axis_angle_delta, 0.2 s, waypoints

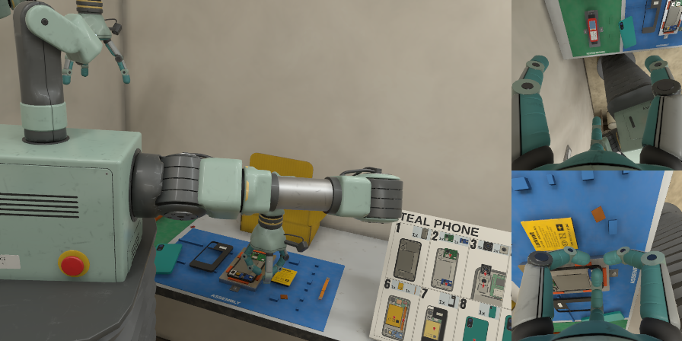R 289 -411 40, 0 1 -100, -50 86 0, 22, tips 0 -20 132, 17 10 133, -16 10 132. L 465 46 495, 0 0 -100, 0 -100 0, 142, tips 0 82 147, 71 -41 147, -71 -41 147. Base. Camera -669 -278 666, 94 -9 -33, -7 -100 7

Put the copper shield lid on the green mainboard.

right position: -2.5 -4.1 -0.5; rotation: -0.03 0.01 -1.00 1.6; gripper: 2.2; thumb: 0.0 0.0 0.0; index: 0.0 -0.1 0.0; middle: 0.0 0.0 0.0
left position: 0.0 0.1 0.0; rotation: -0.74 -0.63 0.23 0.1
base: 0.0 0.0 0.0
